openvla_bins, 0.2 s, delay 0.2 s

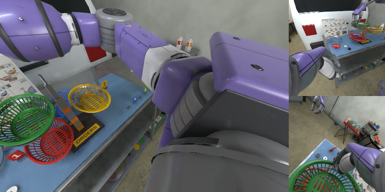R -382 97 271, 0 64 76, -60 61 -52, 0, tips 17 41 123, 26 52 126, 9 54 126, -10 43 56. L -318 456 -2, 33 37 87, 75 45 -48, 15, tips 15 -32 125, 24 -61 125, 7 -62 125, -10 -40 66. Base. Head -69 44. Camera 1276, 0 -72 -69

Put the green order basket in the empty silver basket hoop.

128 128 128 128 128 128 0 129 127 128 128 128 128 128 130 129 128 128 128 128 128 128 128 128 128 39 128 128 128 128 128 128 128 128 128 128 128 128 128 128 128 128 128
